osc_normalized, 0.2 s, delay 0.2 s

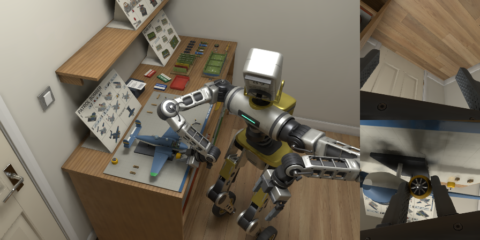R 325 -220 68, 27 -80 -54, 80 50 -34, 31. L 359 281 272, 29 -17 -94, 50 86 0, 110. Base. Camera 951 565 1228, -46 -58 -67, -76 65 -3

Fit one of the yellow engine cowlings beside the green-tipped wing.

[0.000, 0.000, 0.000, 0.000, 0.000, 0.000, 1.00, 0.000, 0.000, 0.000, 0.000, 0.000, 0.000, -1.00, 0.000, 0.000, 0.000]
